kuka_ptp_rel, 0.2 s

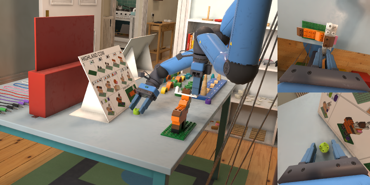R joints -1 23 36 53 -57 77, 553 -54 25, 19 68 -71, 96 -27 0, 52. L joints -52 -4 111 -1 -107 -125, 283 -39 166, 2 1 -100, 5 -100 -1, 15. Torso joints 773. Base. Camera -66 1207 520, 42 -86 -29, -89 -46 7

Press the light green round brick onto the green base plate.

R: PTP_REL {A1 -0.03, A2 -0.12, A3 0.23, A4 -0.06, A5 -0.03, A6 0.12}
R: GRIP(11.5)
L: PTP_REL {A1 0.24, A2 -0.22, A3 0.50, A4 0.19, A5 -0.08, A6 -0.19}
L: GRIP(32.5)
